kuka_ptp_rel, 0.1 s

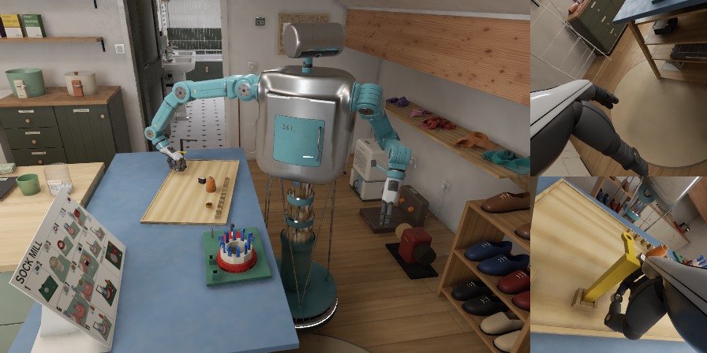R joints 2 87 -83 51 -1 72 8, 59 -621 24, 0 0 -100, 10 100 0, 5, tips 18 32 106, 19 60 108, 6 44 64. L joints -45 14 34 144 38 -73 -4, 192 365 90, -14 -3 -99, -99 -5 14, 96, tips 15 12 123, 21 -106 124, 4 -106 125. Torso joints 392. Base. Camera 1375 311 794, -84 -30 -45, -34 94 1

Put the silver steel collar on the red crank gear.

R: PTP_REL {A1 -0.01, A2 0.05, A3 0.00, A4 0.09, A5 0.01, A6 -0.05, A7 -0.01}
R: GRIP(0.0)
